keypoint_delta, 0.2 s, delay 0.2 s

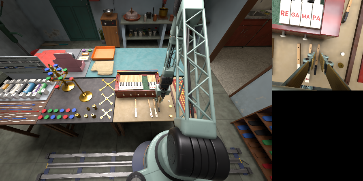R 242 944 548, 0 100 0, 100 0 2, 22. Base. Camera 1000, 0 81 59, 100 0 0

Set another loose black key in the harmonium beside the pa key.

R500514500500500500500500500 B500500500
